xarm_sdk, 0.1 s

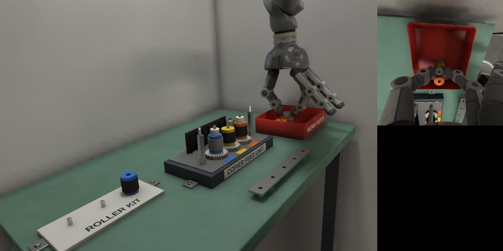R 655 -341 62, -5 -1 -100, -98 -21 5, 17, tips 0 -23 174, 30 123 158, 0 17 175, -30 121 160. Camera 180 319 276, 79 -54 -30, -58 -81 -9
arm.set_servo_cartesian([654.6, -340.6, 61.8, 176.9, 0.0, -77.8])
arm.set_gripper_position(96)
arm.move_thumb(0.0, -23.3, 174.1)
arm.move_index(30.3, 123.1, 158.5)
arm.move_middle(0.0, 17.3, 175.5)
arm.move_ring(-30.3, 120.9, 160.5)

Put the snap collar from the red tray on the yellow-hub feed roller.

arm.set_servo_cartesian([654.5, -340.6, 62.2, 176.9, -0.1, -77.8])
arm.set_gripper_position(172)
arm.move_thumb(0.0, -27.5, 176.0)
arm.move_index(30.3, 125.0, 156.5)
arm.move_middle(0.0, 25.8, 178.1)
arm.move_ring(-30.3, 125.7, 155.8)
